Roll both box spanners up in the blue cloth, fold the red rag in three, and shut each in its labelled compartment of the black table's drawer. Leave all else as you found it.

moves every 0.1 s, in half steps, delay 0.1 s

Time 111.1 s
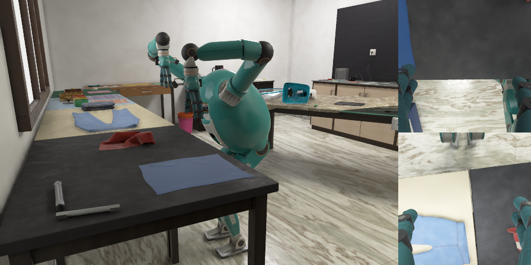C513 R454527657501600499535499406126t500425646i512574647m488574647e432485727 L491549549500600501465499594126t500575645i512426647m488426647e565491567

hold
B502503503
B507509510
B513516518
B515519520
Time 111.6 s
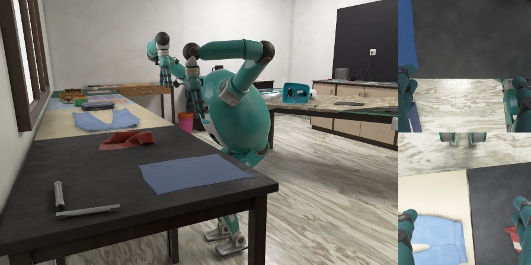C513 R454527653500600499537499407126t500425646i512574647m488574647e431485724 L493549546499600500463500593126t500575645i512426647m488426647e566491565

B512516516
B505508508
hold
B500500500
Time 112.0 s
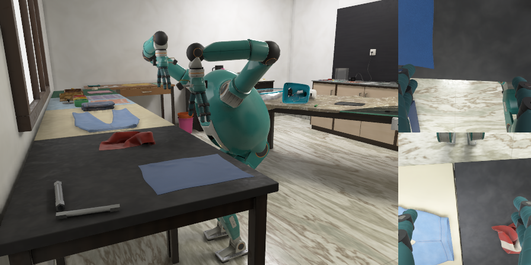C513 R453527642501600500540500409126t500425646i512574647m488574647e427485711 L497549536500600501460499592126t500575645i512426647m488426647e569491559

B501501501
B502502503
B503503504
B503504505
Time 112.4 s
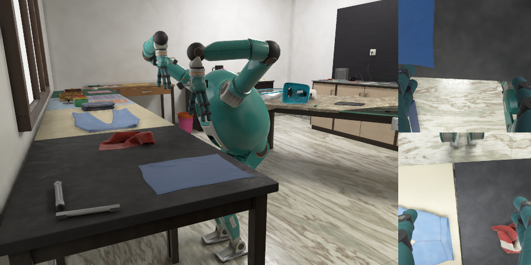C513 R453527641501600499541499409126t500425646i512574647m488574647e427485711 L498549536500600501459499591126t500575645i512426647m488426647e569491559

B504505505
B504506505
B505506506
B505506507
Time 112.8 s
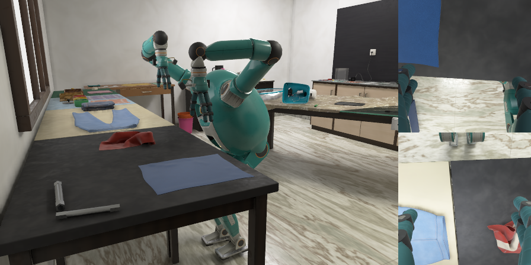C513 R453527637501600499542499409126t500425646i512574647m488574647e426485706 L499549533500600501458499591126t500575645i512426647m488426647e571491557

B505507508
B505507508
B506508508
B506508508
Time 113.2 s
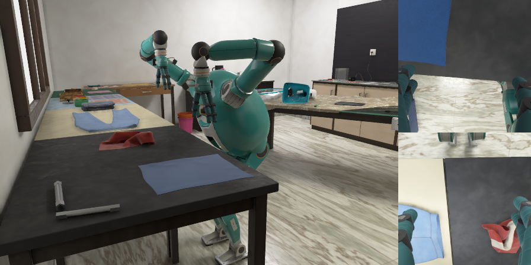C513 R453527632501600499544499410126t500425646i512574647m488574647e425485700 L502549528499600501456499590126t500575645i512426647m488426647e573491554

B506508509
B507508509
B507509509
B507509509
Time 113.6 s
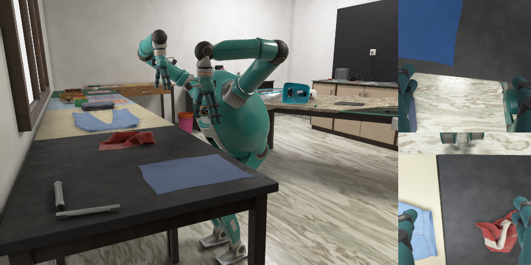C513 R453527625501600499547499412126t500425646i512574647m488574647e423485693 L505549523499600501454499589126t500575645i512426647m488426647e575491550

B506509509
B506508509
B506508509
B506508509
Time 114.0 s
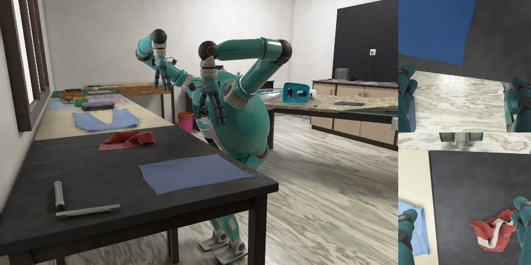C513 R454527618501600499549499413126t500425646i512574647m488574647e422485685 L508549518499600501451499587126t500575645i512426647m488426647e577491547

B506508509
B506508508
B506507508
B506507507
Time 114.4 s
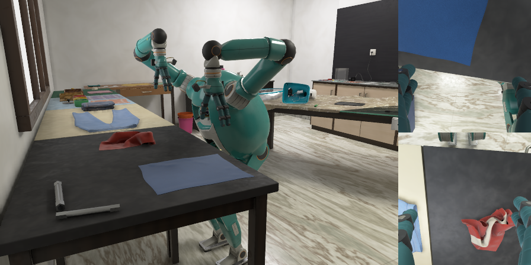C513 R455527612501600499551499414126t500425646i512574647m488574647e421485678 L511549513499600501449499586126t500575645i512426647m488426647e580491544

B505506507
B504506506
B504505506
B503504505
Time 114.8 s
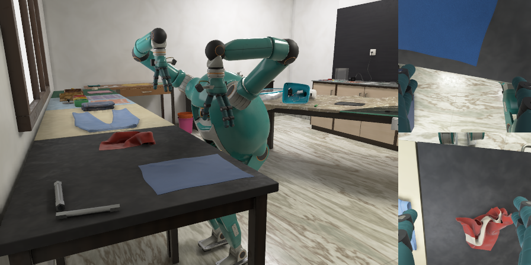C513 R455527607501600500553499415126t500425646i512574647m488574647e420485672 L514549509499600501447499585126t500575645i512426647m488426647e582491541

B503504504
B502503503
B502502502
B501502502
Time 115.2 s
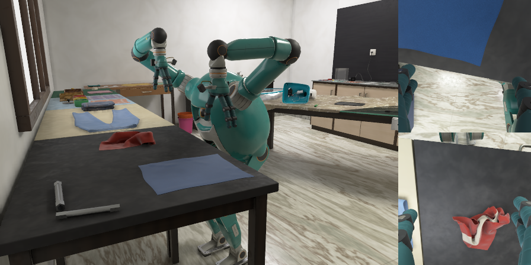C513 R456527604501600500554499416126t500425646i512574647m488574647e420485669 L516549507499600501446499584126t500575645i512426647m488426647e583491540

hold
hold
hold
hold
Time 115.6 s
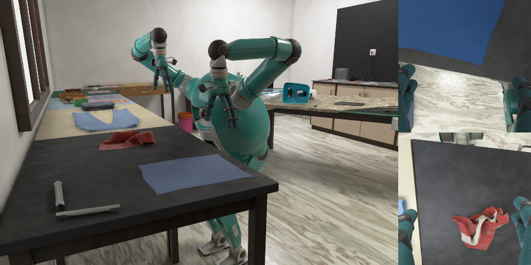C513 R456527604501600500554499416126t500425646i512574647m488574647e420485668 L516549506499600501446499584126t500575645i512426647m488426647e584491539

hold
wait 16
B500501500
B500504500
B500509500
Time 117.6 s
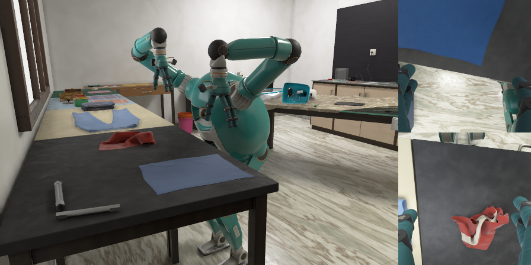C513 R456527604501600499554499416126t500425646i512574647m488574647e420485668 L516549506499600501446499584126t500575645i512426647m488426647e584491539

B500514500
B500520500
B500524500
B500527500
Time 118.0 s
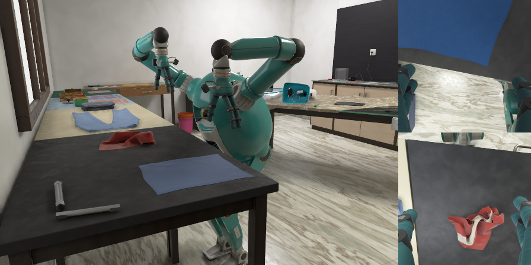C513 R459527599501600499554499416126t500425646i512574647m488574647e423485663 L519549502500600500446499584126t500575645i512426647m488426647e587491535

B500530500
B500533500
B500536500
B500537500
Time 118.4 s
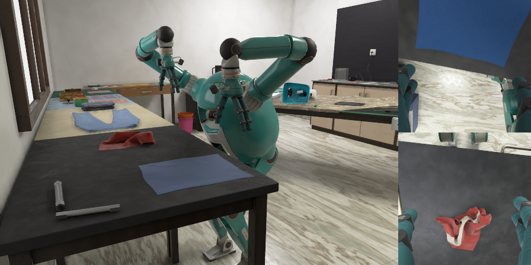C513 R466527588501600499554499416126t500425646i512574647m488574647e430485652 L526549491500600501446499584126t500575645i512426647m488426647e594491524

B500537499
B500536499
B500535500
B500534500
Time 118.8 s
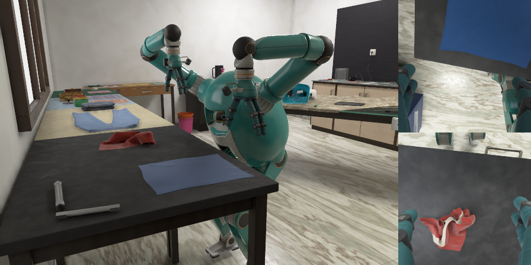C513 R475527575501600499554499416126t500425646i512574647m488574647e438485639 L535549477499600501446499584126t500575645i512426647m488426647e602491510

B500532500
B500529500
B500525500
B500521500
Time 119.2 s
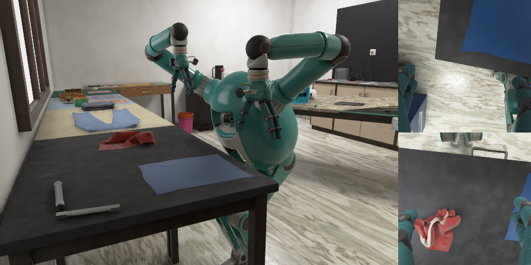C513 R482527563501600500554499416126t500425646i512574647m488574647e446485627 L542549465499600501446499584126t500575645i512426647m488426647e610491499

B500516500
B500511500
B500506500
B501503502
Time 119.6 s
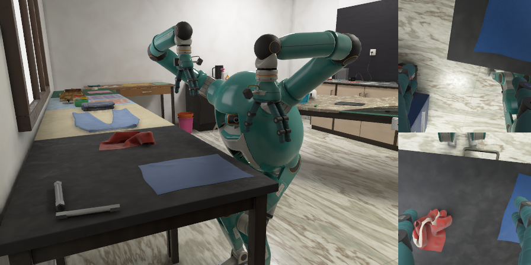C513 R486527556501600500554499416126t500425646i512574647m488574647e450485621 L546549459499600501446499584126t500575645i512426647m488426647e614491492

B505504510
B511508522
B517513534
B522518545
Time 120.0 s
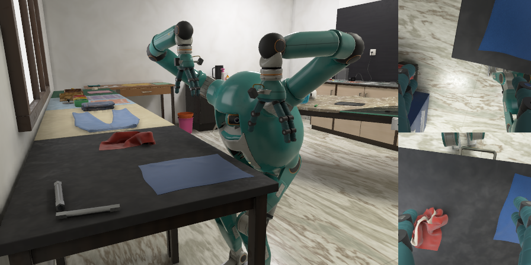C513 R487527552501600499557499418126t500425646i512574647m488574647e449485615 L550549457499600500444499583126t500575645i512426647m488426647e617491491

B527523555
B531526564
B533529570
B535531575
